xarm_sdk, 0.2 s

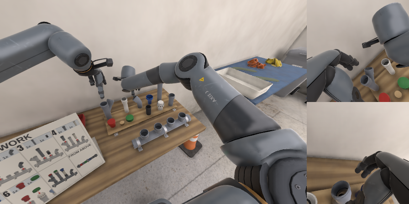R 761 -113 161, -1 0 -100, 86 -51 0, 65, tips 17 6 123, 27 88 125, 6 87 125, -13 40 67. L 603 64 329, 0 0 -100, -100 0 0, 96, tips 17 13 122, 29 -106 123, 6 -107 125, -13 -40 67. Base. Head -19 41. Camera 130 -28 613, 71 -25 -66, -33 -94 0
right.set_servo_cartesian([760.7, -113.3, 161.2, -179.8, 0.2, 59.0])
right.set_gripper_position(578)
right.move_thumb(16.9, 5.8, 123.3)
right.move_index(27.3, 87.7, 124.5)
right.move_middle(5.6, 87.4, 124.6)
right.move_ring(-13.1, 40.2, 66.7)
left.set_servo_cartesian([603.2, 64.2, 329.4, 180.0, 0.0, -90.0])
left.set_gripper_position(850)
left.move_thumb(16.8, 13.0, 121.8)
left.move_index(29.1, -106.0, 123.5)
left.move_middle(5.6, -106.9, 124.6)
left.move_ring(-13.1, -40.1, 67.1)
base.move(0.0, 0.0, 0.0)
head.move(-19.4, 41.4)

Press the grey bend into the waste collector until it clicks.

right.set_servo_cartesian([760.9, -113.3, 157.0, -179.8, 0.2, 59.0])
right.set_gripper_position(580)
right.move_thumb(17.0, 5.5, 123.3)
right.move_index(27.1, 87.7, 124.3)
right.move_middle(5.6, 87.6, 124.7)
right.move_ring(-13.1, 40.2, 66.8)
left.set_servo_cartesian([602.9, 64.1, 329.6, 180.0, 0.0, -90.0])
left.move_thumb(16.8, 12.6, 122.0)
left.move_ring(-12.9, -39.7, 67.5)
